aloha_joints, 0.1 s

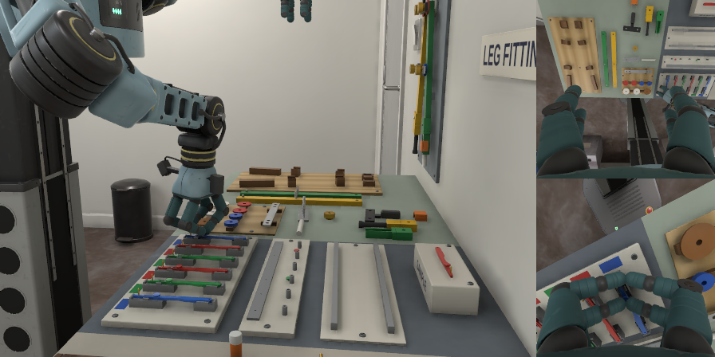R joints 41 43 -90 117 47 -77 14, 271 -112 10, -8 3 -100, 43 90 -1, 0, tips 19 -7 108, 19 7 108, -19 8 109, -19 -8 109. L joints 114 39 -92 102 -69 99 -25, 434 126 409, 0 0 -100, 0 -100 0, 112, tips 19 66 131, 19 -66 131, -19 -66 131, -19 66 131. Torso joints 800. Base. Camera 515 -957 316, -13 97 -23, 99 13 -1
[1.994, 0.675, -1.600, 1.786, -1.196, 1.728, -0.434, 1.00, 0.019, 0.066, 0.131, 0.019, -0.066, 0.131, -0.019, -0.066, 0.131, -0.019, 0.066, 0.131, 0.714, 0.757, -1.569, 2.049, 0.821, -1.345, 0.240, 0.00, 0.019, -0.007, 0.108, 0.019, 0.007, 0.108, -0.019, 0.008, 0.109, -0.019, -0.008, 0.109, 0.800, 0.000, 0.000, 0.000]

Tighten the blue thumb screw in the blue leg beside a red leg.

[1.994, 0.675, -1.600, 1.787, -1.196, 1.728, -0.434, 1.00, 0.019, 0.066, 0.131, 0.019, -0.066, 0.131, -0.019, -0.066, 0.131, -0.019, 0.066, 0.131, 0.595, 0.752, -1.443, 2.050, 0.751, -1.355, 0.779, 0.00, 0.019, -0.006, 0.108, 0.019, 0.006, 0.107, -0.019, 0.005, 0.107, -0.019, -0.005, 0.107, 0.800, 0.000, 0.000, 0.000]
